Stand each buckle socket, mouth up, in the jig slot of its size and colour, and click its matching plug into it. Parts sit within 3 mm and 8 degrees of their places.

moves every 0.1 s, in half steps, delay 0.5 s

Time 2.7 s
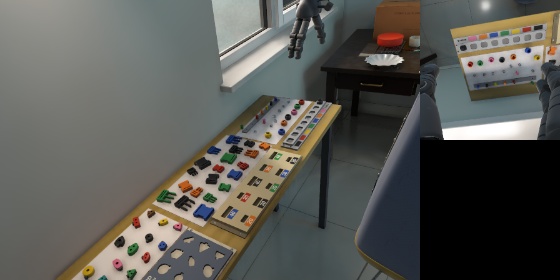C531 R582595547500600499425500434152t500408677i515590678m485590678e689495522

R500498496
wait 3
Re502498508
hold
R500498498e500496510
Re500496512
Re502492512
Re503492514
Re503492514
Re501490514
Re501490514
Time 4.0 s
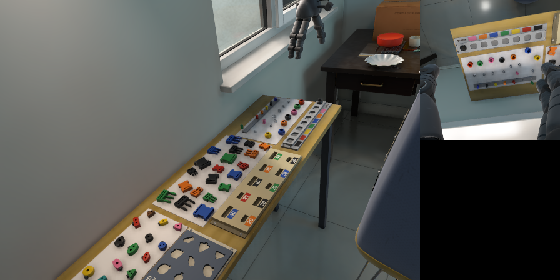C531 R582595547500600499425500434152t500408677i515590678m485590678e689494523

Re501488516
Re501486518
Re501484518
Re499484518
R500498498e499484518
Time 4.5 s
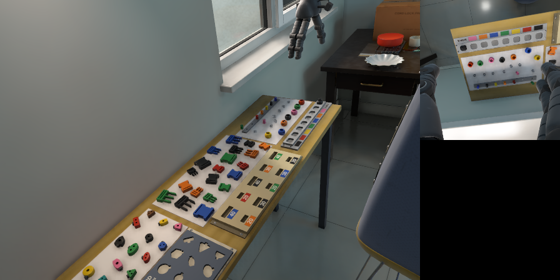C531 R582596547500600499425500434152t500408677i515590678m485590678e689490526

Re499484518
Re499482518
R500498496e499482518
Re499482520
Re497482520
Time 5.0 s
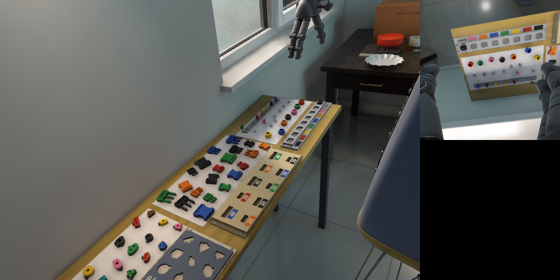C531 R582595547500600499425500434152t500408677i515590678m485590678e688485529

Re497480518
Re497482518
Re497482518
Re495480518
Re495480518
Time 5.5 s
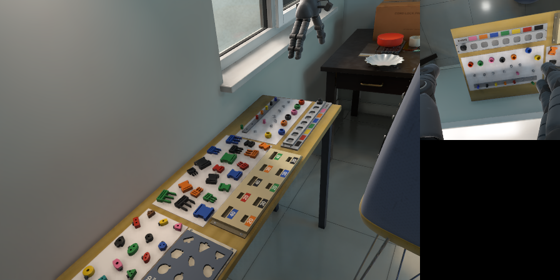C531 R582596547500600499425500434152t500408677i515590678m485590678e687479533

Re495482518
R500498498e495482518
Re495482518
Re493482518
Re493482518
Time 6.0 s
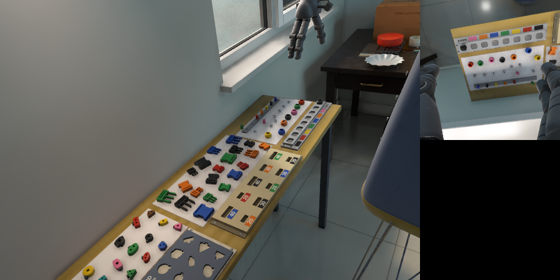C531 R582596547500600499425500434152t500408677i515590678m485590678e685472538

Re493482518
Re493482518
Re493480516
R500496496e491482516
Re491484516
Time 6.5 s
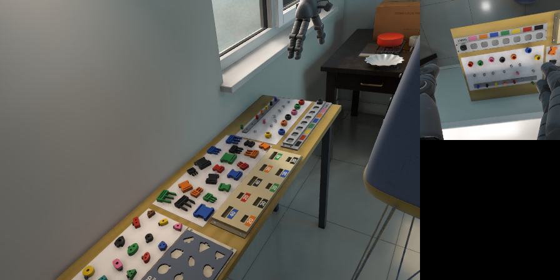C531 R582596547500600499425500434152t500408677i515590678m485590678e682465542

Re491484516
R500496498e493484516
Re491484516
Re491484516
Re491484516
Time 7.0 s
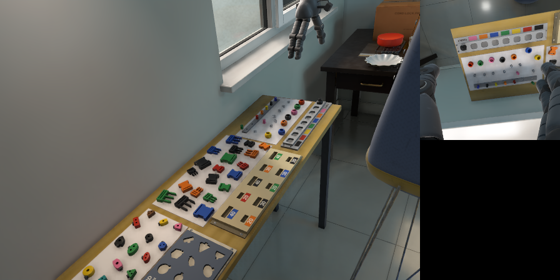C531 R582596547500600499425500434152t500408677i515590678m485590678e679459546

Re491486514
Re492490512
Re494492510
Re494492510
Re494492510
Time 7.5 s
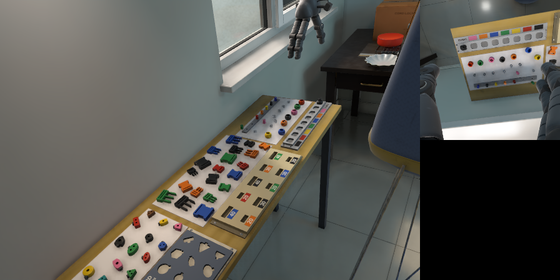C531 R582595547500600499425500434152t500408677i515590678m485590678e675453550

Re496494508
Re496496506
Re498498506
Re498498506
hold
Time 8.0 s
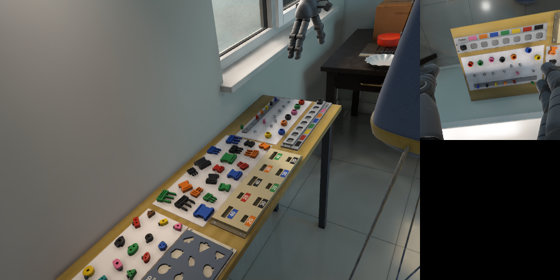C531 R582596547500600499425500434152t500408677i515590678m485590678e672448553

R500494498e498500504
Re500500504
hold
R500498496
hold
